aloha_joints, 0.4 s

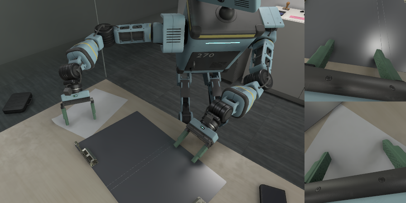R joints -43 84 70 78 -70 56 -39, 467 -677 16, 49 13 -86, 26 -97 0, 104. L joints 97 -17 -62 47 -136 35 2, 665 -255 16, 51 -70 -50, -81 -59 0, 80. Torso joints 266. Camera 1151 -412 645, -78 5 -62, 6 100 0
[1.696, -0.290, -1.089, 0.827, -2.369, 0.609, 0.036, 0.73, -0.756, 1.470, 1.224, 1.368, -1.223, 0.976, -0.687, 0.95, 0.266]

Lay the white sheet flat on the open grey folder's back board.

[1.698, -0.296, -1.090, 0.807, -2.357, 0.610, 0.025, 0.73, -0.757, 1.559, 1.194, 1.390, -1.258, 0.925, -0.572, 1.00, 0.266]
